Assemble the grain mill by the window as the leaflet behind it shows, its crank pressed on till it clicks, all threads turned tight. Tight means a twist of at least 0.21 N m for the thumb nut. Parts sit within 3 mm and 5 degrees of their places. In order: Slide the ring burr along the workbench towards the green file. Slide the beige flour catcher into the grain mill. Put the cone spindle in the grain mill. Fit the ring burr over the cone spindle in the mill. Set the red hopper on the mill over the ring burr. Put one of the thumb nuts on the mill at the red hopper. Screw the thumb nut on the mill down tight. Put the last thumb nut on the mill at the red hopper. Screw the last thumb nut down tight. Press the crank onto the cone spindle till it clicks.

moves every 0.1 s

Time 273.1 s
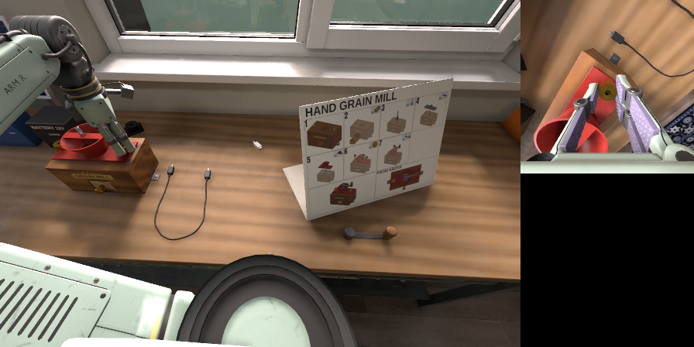C552 R409598352500600500555500416025e417545262

R501500500500554500500
R500500500500556500500e497510501
R500500500500555500500
R500500500500556500500e497511501
R500500500500555500500e498508501
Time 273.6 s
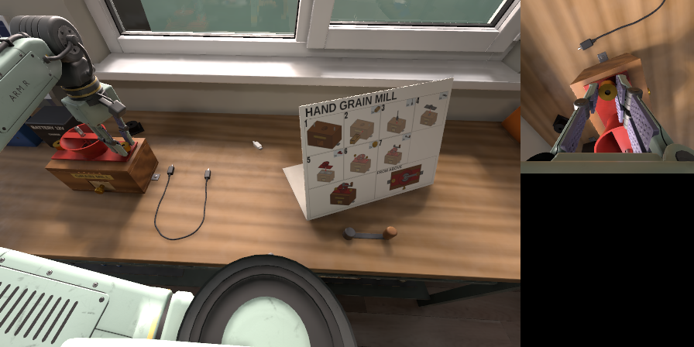C552 R409598352500600500450500413025e415550263

R500500500500555500500
R500500500500555500500e498509501
R500500500500556500500
R500500500500557500500e498508501
R501500501500556500500
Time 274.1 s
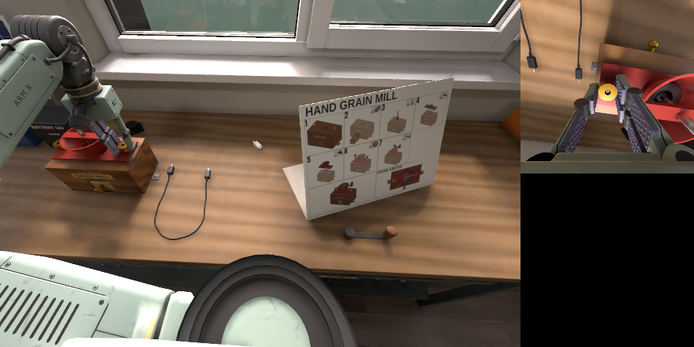C552 R409598351500600500401500488025e414555263

R501500501500554499500e499506501
R501500501500556499500e501497499
R501500500500556499500e502491498
R501500500500555499500
R501500500500556499500e499505500
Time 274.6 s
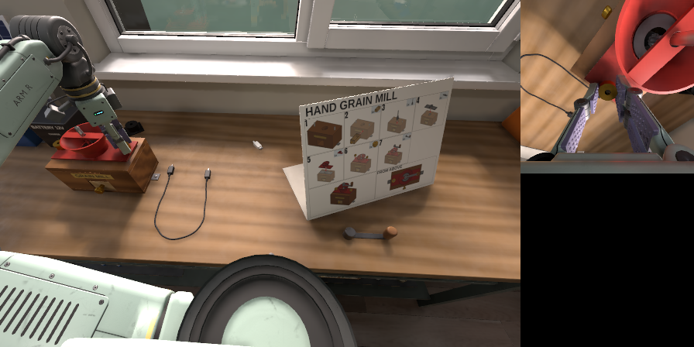C552 R409598351499600500446500584025e414555263

R501500500500555499500
R501500500500546499500e499504501
R501500500500538500500e502490498
R502500500500533500500
R502500499500531499500e500499499
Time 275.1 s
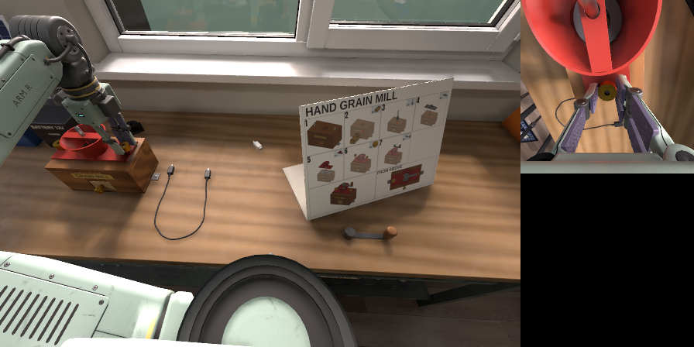C552 R409598352499600500518500598025e414554263

R502500499500531499500
R502500499500529500500
R500500500500525500500e500501502
R500500501499521499500
R501500500500517500500
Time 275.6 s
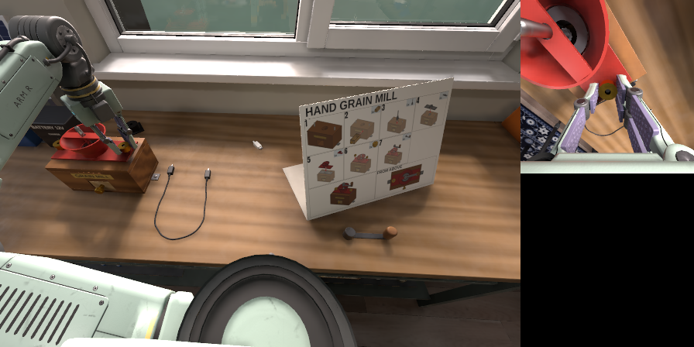C552 R409598351500600500565500576026e414555264

R501500500500515500500
R501500500500510500500
hold
hold
R501500500500507499500
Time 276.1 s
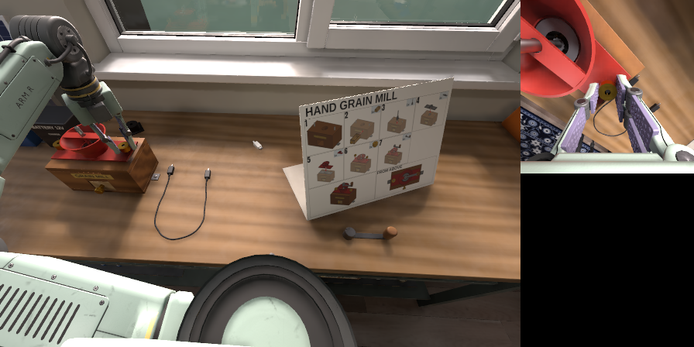C552 R409598352499600500575500566025e414556264

R501500500500514499500
R502500500500516500500e500500500
R502500499500515500500
R502500499500509499500
R501500499499504499500
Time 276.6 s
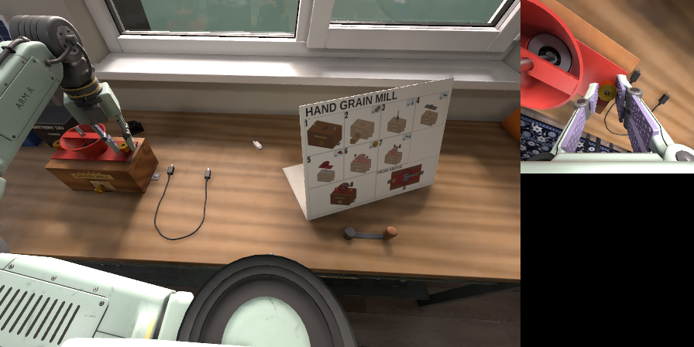C552 R409598352500600501588500548025e413557263

hold
hold
R501500499500501500510
R501500499500501500506
hold
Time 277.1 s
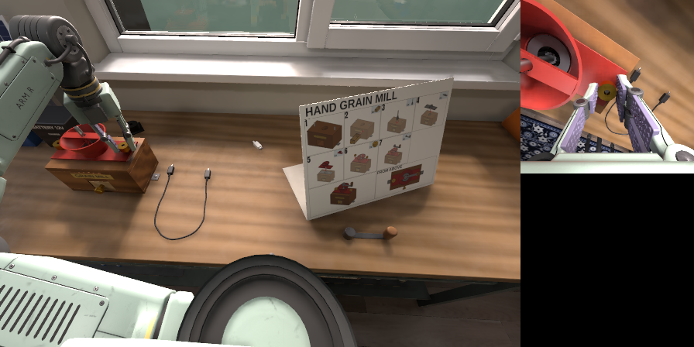C552 R409598352500600501588500547030e413557264

hold
R500500499
R500493500
R500484500500499500500
R500472501e504485504
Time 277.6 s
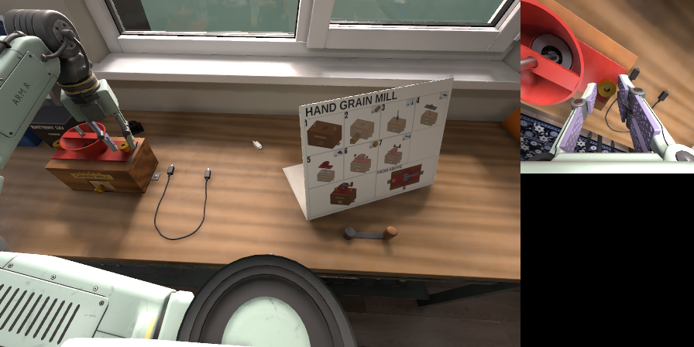C552 R409595352500600500588500547031e414556264

R502464500500499500519e506479505
R510468497500498500500
R520481494500496500500
R532493490500493500500e500494490
R543501486500491500500e499496487
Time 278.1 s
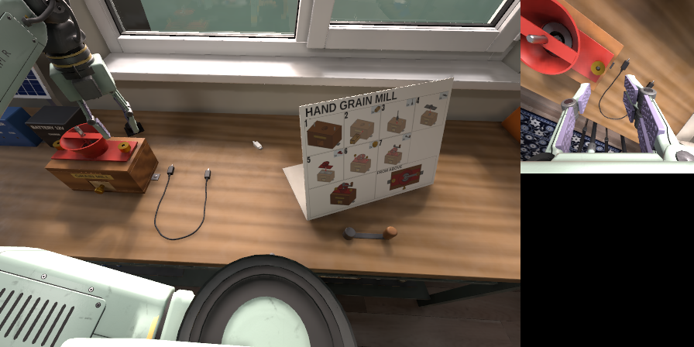C552 R417582349500600501585500553050e416549263

R550504484500490500500e499497487
R551505484499490499500e500496490
R552505483499490499500e501494492
R552505483500490499500e502493495
R552505483500489499500e503491498
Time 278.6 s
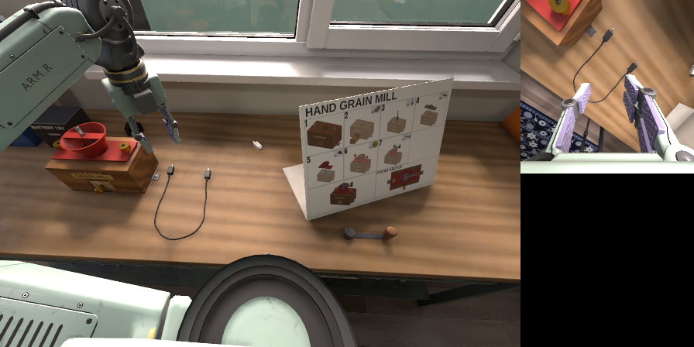C552 R444584340499600501574500568050e416546258

R553506483500489499500e504490501
R553506483500489499500e505488504
R552505484499490499500e506486507
R552505484499490499500
R552505484500489499500e504498520
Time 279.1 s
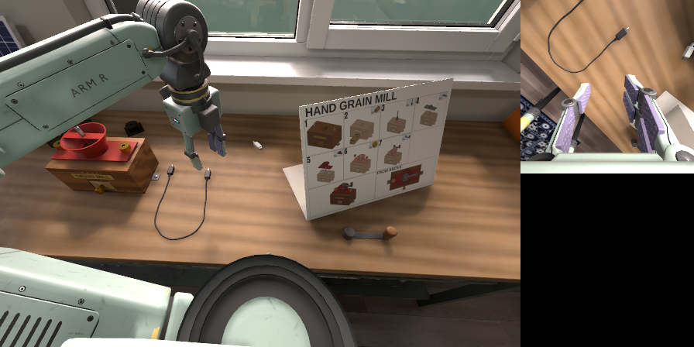C552 R472587332499600500559501581050e419539260

R553505483500489499500e504501525
R552505484500490499500e506503531
R553505483499490499500e508505539
R553505483500489499500e512505543
R551505484500489499500e517504546
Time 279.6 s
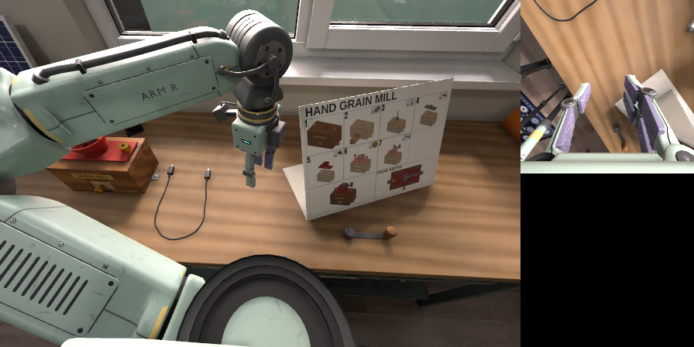C552 R501590322499600500542500591050e423539278

R552505484500490499500e522503549
R552505484500490499500e528500549
R552505484500490499500e533504552
R551505484499490499500e539508554
R552506483499489499500e546507552
